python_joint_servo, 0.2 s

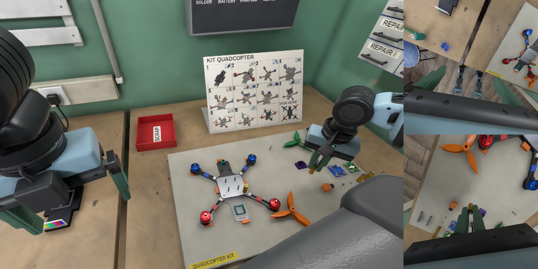R joints 80 95 -71 120 86 -79 -99, 338 -480 922, 0 -1 -100, 82 57 0, 11. L joints 109 22 -65 119 -80 112 -82, 360 68 1097, 0 0 -100, 0 -100 0, 110. Torso joints 449. Base. Head -25 43. Camera 163 -35 1369, 66 -31 -68, -42 -91 0
right.servo_j([1.396, 1.652, -1.233, 2.099, 1.495, -1.371, -1.719])
right.gripper.move(0.011)
left.servo_j([1.905, 0.387, -1.140, 2.068, -1.400, 1.953, -1.435])
left.gripper.move(0.110)
torso.move(0.449)
base.move(0.000, 0.000, 0.000)
head.move(-0.435, 0.752)

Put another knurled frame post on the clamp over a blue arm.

right.servo_j([1.401, 1.511, -1.190, 2.124, 1.464, -1.449, -1.909])
right.gripper.move(0.000)
